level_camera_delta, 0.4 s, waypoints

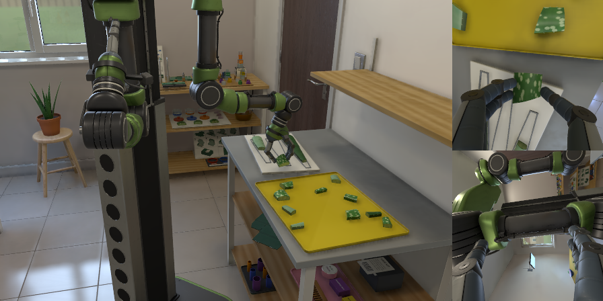R -248 157 916, -10 -14 98, -6 99 14, 126, tips 0 -75 146, 12 74 147, -12 74 147. L 225 652 1459, 20 98 6, -94 21 -26, 39, tips 0 29 145, 12 -26 145, -12 -30 147. Base. Camera 1530, 0 39 92, 100 0 0

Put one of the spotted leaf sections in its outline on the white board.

R500500500 L498500593492416500484t500495499i500501500m500506499 B500500500
